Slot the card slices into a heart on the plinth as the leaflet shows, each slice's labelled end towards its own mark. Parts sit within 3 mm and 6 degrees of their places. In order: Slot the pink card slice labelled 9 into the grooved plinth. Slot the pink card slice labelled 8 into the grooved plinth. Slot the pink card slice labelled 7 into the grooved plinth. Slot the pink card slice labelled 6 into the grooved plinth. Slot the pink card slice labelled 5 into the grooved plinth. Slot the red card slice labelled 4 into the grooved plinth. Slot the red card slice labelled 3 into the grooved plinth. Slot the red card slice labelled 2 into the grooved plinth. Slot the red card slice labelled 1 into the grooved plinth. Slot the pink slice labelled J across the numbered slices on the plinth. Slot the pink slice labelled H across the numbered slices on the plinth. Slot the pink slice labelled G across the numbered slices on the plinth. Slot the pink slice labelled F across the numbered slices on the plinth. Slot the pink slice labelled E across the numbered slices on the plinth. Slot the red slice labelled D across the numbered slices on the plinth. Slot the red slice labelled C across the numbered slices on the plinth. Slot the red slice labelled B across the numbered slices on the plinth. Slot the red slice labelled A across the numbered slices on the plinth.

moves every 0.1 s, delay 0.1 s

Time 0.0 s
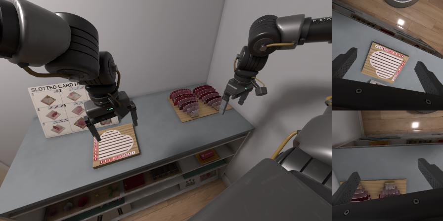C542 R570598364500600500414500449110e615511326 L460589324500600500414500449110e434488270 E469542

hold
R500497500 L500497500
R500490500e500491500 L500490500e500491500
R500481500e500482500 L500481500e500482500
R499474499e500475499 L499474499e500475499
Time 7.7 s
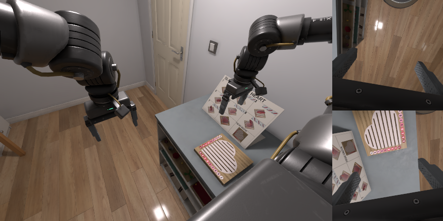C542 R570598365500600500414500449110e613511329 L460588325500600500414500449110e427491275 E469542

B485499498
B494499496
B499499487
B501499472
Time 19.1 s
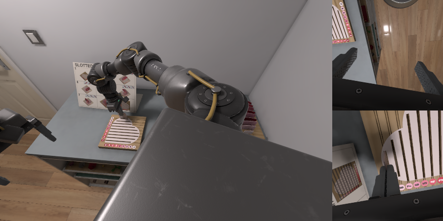C548 R431665388511599498491499400001e473566373 L413586287500600500458500409110e417489226 E434549

hold
hold
R501500500
R501502500
R500504500
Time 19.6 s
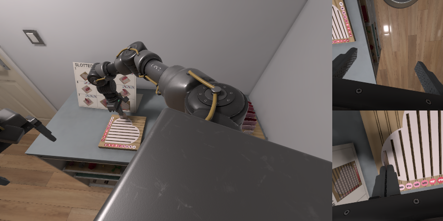C548 R431665388511599498491499400001e474566374 L413586287500600500458500409110e417489226 E434549

R499505500500499500500
R499505500
R498503500
R497502500
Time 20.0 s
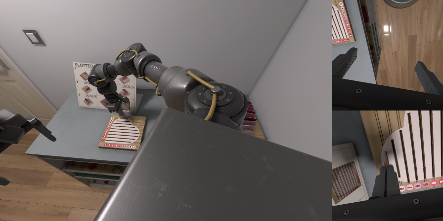C548 R431667388511599498492499400001e473568373 L413586287500600500459500409110e417489226 E434549

R499503500500500503500
R501504499501500506500
R501505499501500508500
R501506500500500507500
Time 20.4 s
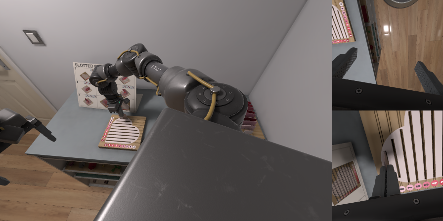C548 R431668388508600498492499400001e475568374 L413586287500600500459500409110e417489226 E434549

R501506500500500506510
R500504500500500504507
hold
R501500499
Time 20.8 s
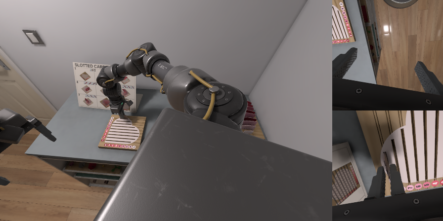C548 R431670388500600499492499400011e482569377 L413586287500600500458500409110e417489226 E434549

hold
hold
hold
hold
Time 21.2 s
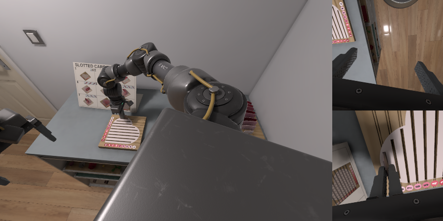C548 R431670388499600499492499400006e483569378 L413586287500600500459500409110e417489226 E434549

hold
hold
R500488500
R501475500501500500500
R506458500
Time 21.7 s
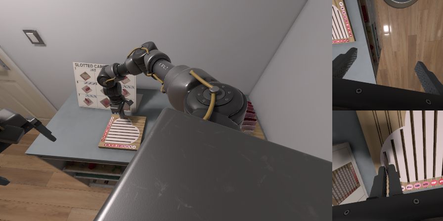C548 R431667388500600499492499400006e483568378 L413586287500600500459500409110e418489226 E434549

R515450498e524469514
R536458496e541472518
R558474493500500499518
R573489491
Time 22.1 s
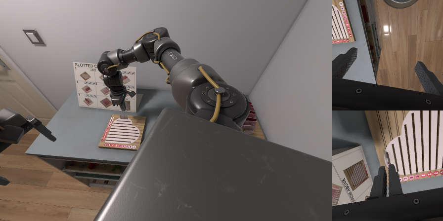C548 R440651387499600500492500400006e493558384 L413586287500600500458500409110e418489226 E434549

R576496491
R575500491
R575501490
R574500490
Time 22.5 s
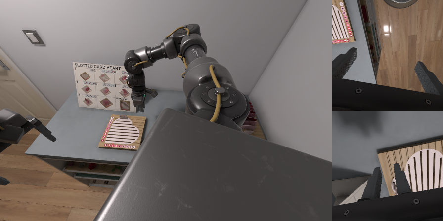C549 R469649383500600500492500400024e521556388 L413586287500600500458500409110e417489226 E434549

R575500490
R575500490
R574500490499501500500
R574500491e572493470
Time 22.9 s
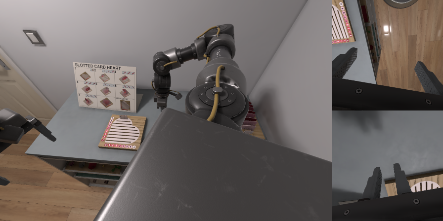C548 R498649380500600500492500400024e549555384 L413586287500600500459500409110e417489226 E434549

R574500491e570494464 Le501501499
R573500490e568492458
R574499490e565492452
R573500490
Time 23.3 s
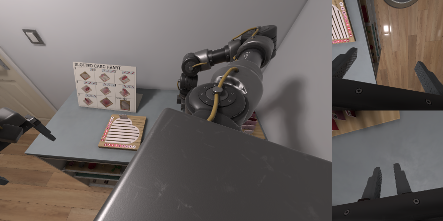C548 R528649376500600500491500400024e577551370 L413586287500600500459500409110e418489226 E434549

R574500490
R571500491e543488447
R566499492e536492449
R553499493
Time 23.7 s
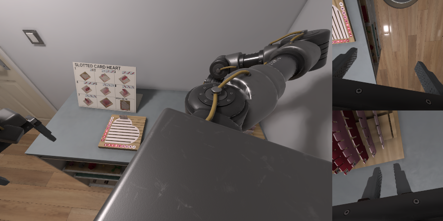C548 R556649373500600500491500400024e598546349 L413586287500600500458500409110e417488226 E434549

R539499495
R521500498
hold
hold
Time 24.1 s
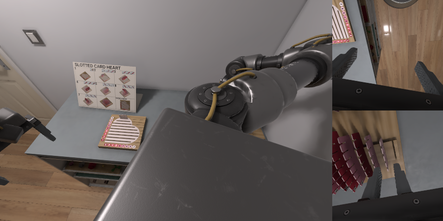C548 R570649371500600500491500400024e606544337 L413586287500600500459500409110e417489226 E434549

R499500500
hold
R500505501
R500515504
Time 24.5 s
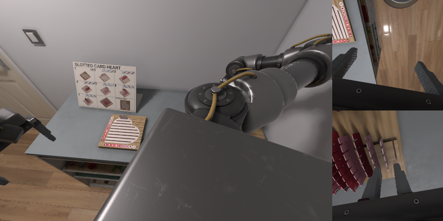C548 R570649371500600500491500400024e606544337 L413586287500600500458500409110e418489226 E434549

R500527506
R500538505
R500539503e495527509 Le500499500
R500532500
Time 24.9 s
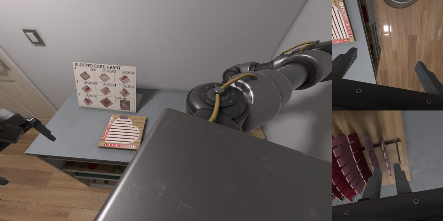C548 R570661373500600499491499400024e604550340 L413586287500600500458500409110e418489226 E434549

R500520499
hold
hold
hold
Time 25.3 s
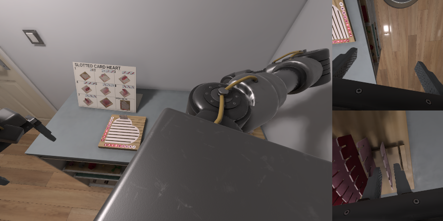C548 R570668373500600500491500400024e603557342 L413586287500600500459500409110e418489226 E434549

R500500500500500500476
hold
hold
hold
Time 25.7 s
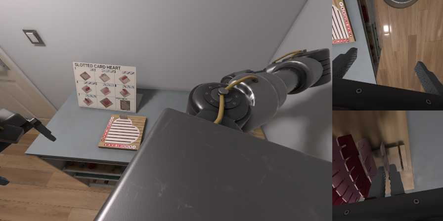C548 R570668373500600500491500400003e603557342 L413586287500600500459500409110e418489226 E434549

hold
hold
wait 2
R500489500
R500476500
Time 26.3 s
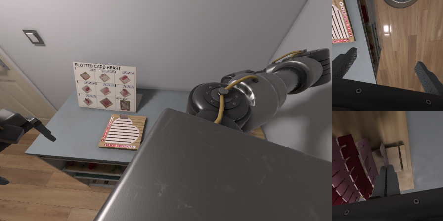C548 R570668373500600500491500400001e603557342 L413586287500600500458500409110e418489226 E434549

R500459500
R497450499e506470489
R481451500
R463460502
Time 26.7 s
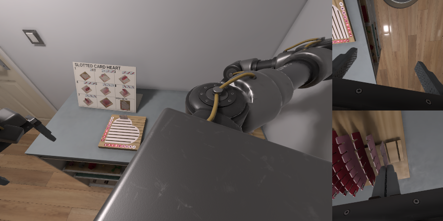C548 R569652373500600500491500400001e605548340 L413586287500600500458500409110e418489226 E434549

R445478504
R434491506e467506547
R428500506e459513553
R427501506e451515554
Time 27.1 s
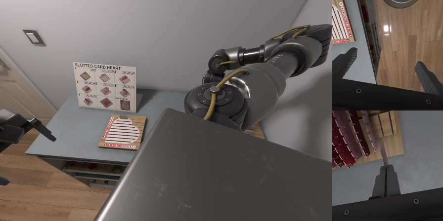C548 R547644375500600500491500400001e597544350 L413586287500600500459500409110e418489226 E434549

R429502504
R429501504
R429501504
R429501504
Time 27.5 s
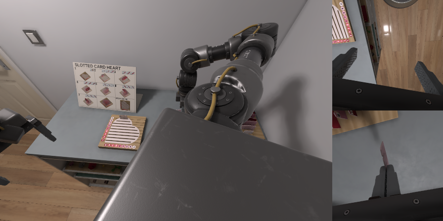C548 R519644377500600500491500400001e577549371 L413586287500600500458500409110e417489226 E434549

R429502505
R429502505
R430501504
R430501504e430506515
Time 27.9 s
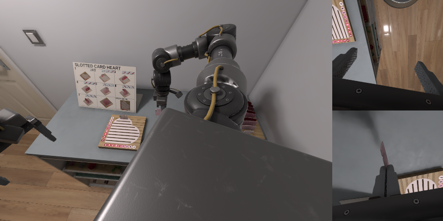C549 R491645379500600499491499400001e551554383 L413586287500600500458500409110e418489226 E434549

R429501504e429502510
R429501505501499501500
R430501504e430499500
R430501504e430498495
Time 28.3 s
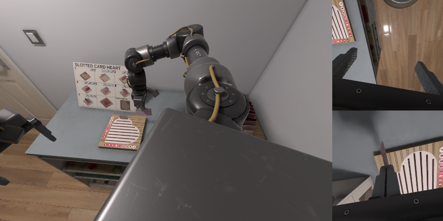C548 R464646380500600499492499400001e523556388 L413586287500600500459500409110e418489226 E434549

R433501505e432498491
R439501504
R451501503e450499488
R464500502e463495489
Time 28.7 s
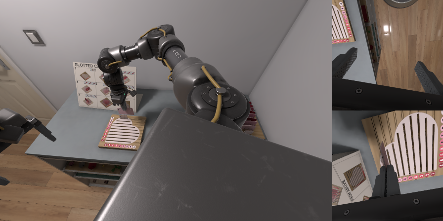C548 R438646382500600499492499400001e497555385 L413586287500600500459500409110e418489226 E434549

R481500502
hold
hold
hold
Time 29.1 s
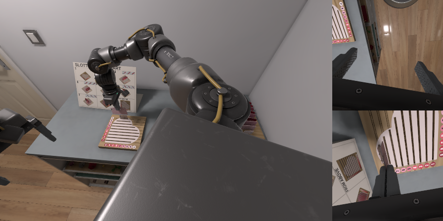C548 R431647383499600500492500400001e487554382 L413586287500600500459500409110e418489226 E434549

hold
R499508499500500498500
R499518500500501497500
R500529500499501495500
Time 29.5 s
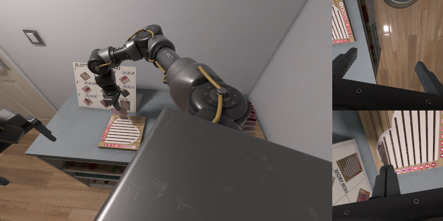C548 R431649383501600500492500400001e487555381 L413586287500600500458500409110e417489226 E434549

R501534500499501495500
R500532499
R500523500
R500512500
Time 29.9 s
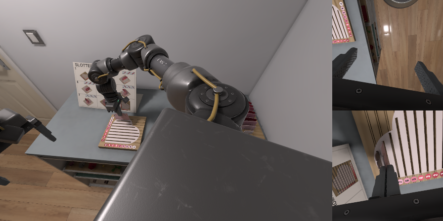C548 R431661383506600498491499400001e480562378 L413586287500600500459500409110e418489226 E434549

hold
hold
R500499500
hold
R500501500
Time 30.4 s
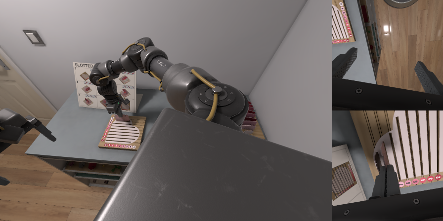C548 R431663383506600499491499400001e480564377 L413586287500600500459500409110e418489226 E434549

R500503500
R500505500
R500505500
R499504500
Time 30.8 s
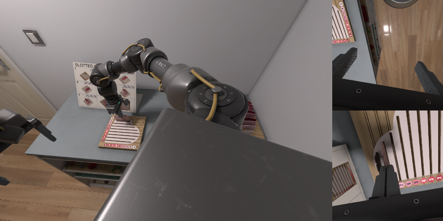C548 R431664383506600499491499400001e479565377 L413586287500600500459500409110e418489226 E434549

R497502500
R498502500
R500503500500500502500
R500505500501500504500
